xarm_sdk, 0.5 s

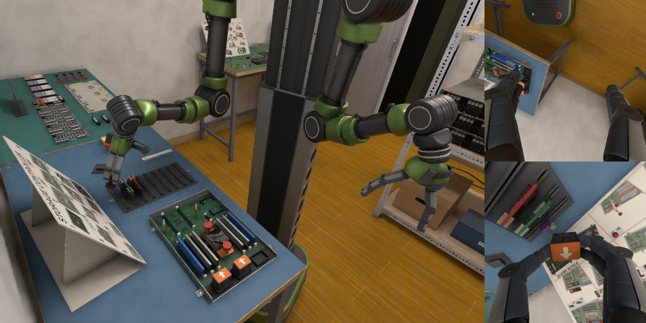R 467 -338 115, 36 -11 -93, 77 59 23, 33, tips 0 -25 144, 12 26 146, -12 25 146. L 256 425 229, 19 -26 -95, 5 97 -25, 126, tips 0 75 145, 12 -74 147, -12 -74 146. Base. Camera 919 346 702, -73 -38 -57, -51 86 7
right.set_servo_cartesian([467.0, -338.2, 114.9, 166.2, 17.5, 123.3])
right.set_gripper_position(223)
right.move_thumb(0.0, -24.8, 144.2)
right.move_index(11.5, 25.6, 146.3)
right.move_middle(-11.5, 25.2, 146.3)
left.set_servo_cartesian([256.2, 425.1, 228.5, -165.0, 11.0, -179.9])
left.set_gripper_position(850)
left.move_thumb(0.0, 74.7, 145.3)
left.move_index(11.5, -74.1, 146.5)
left.move_middle(-11.5, -73.8, 146.4)
base.move(0.0, 0.0, 0.0)

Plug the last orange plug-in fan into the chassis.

right.set_servo_cartesian([456.3, -195.9, 114.2, 148.4, 9.5, 108.4])
right.set_gripper_position(125)
right.move_thumb(0.0, 8.2, 128.2)
right.move_index(11.5, -2.2, 135.5)
right.move_middle(-11.5, -4.7, 134.4)
left.set_servo_cartesian([256.5, 425.3, 228.5, -165.0, 11.1, -179.9])
left.move_thumb(0.0, 74.1, 145.6)
left.move_index(11.5, -74.1, 146.3)
left.move_middle(-11.5, -73.7, 146.4)
base.move(-0.1, -0.1, 0.0)
